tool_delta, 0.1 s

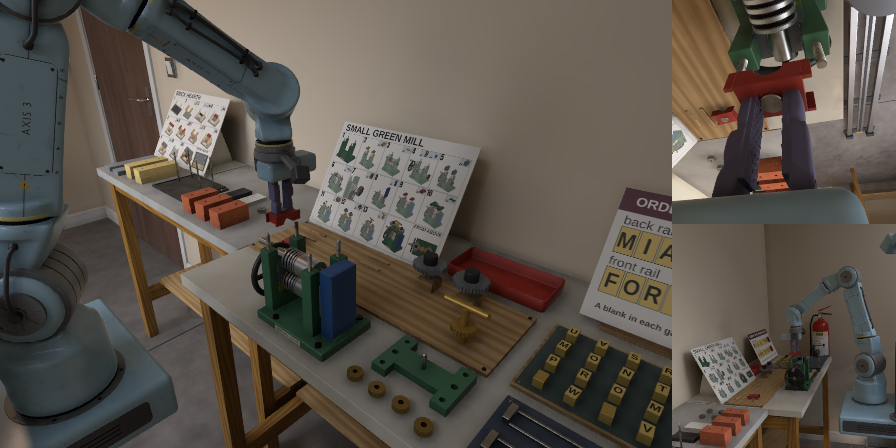R -107 298 715, 0 100 0, -71 0 -71, 15. Base. Camera 1369, 0 42 91, 100 1 0

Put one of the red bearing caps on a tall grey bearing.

R499502531499500500485 B500500500
